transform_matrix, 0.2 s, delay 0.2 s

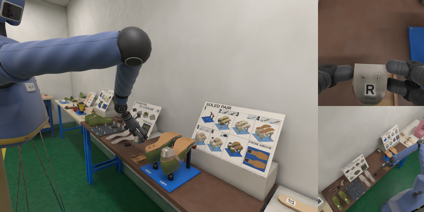R 719 -50 119, 49 12 -86, 31 -95 4, 45, tips 0 -36 162, 15 30 159, -15 33 160. Base. Camera 463 -1005 537, 36 91 -19, 93 -37 3
matrix: 0.814 0.308 0.492 0.719 0.287 -0.950 0.120 -0.050 0.504 0.044 -0.862 0.119; gripper: 0.045; thumb: 0.000 -0.036 0.162; index: 0.015 0.030 0.159; middle: -0.015 0.033 0.160
base: 0.000 0.000 0.000

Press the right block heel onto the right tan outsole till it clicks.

matrix: 0.789 0.295 0.539 0.709 0.276 -0.954 0.118 -0.135 0.549 0.055 -0.834 0.167; gripper: 0.031; thumb: 0.000 -0.007 0.144; index: 0.015 0.007 0.149; middle: -0.015 0.010 0.149
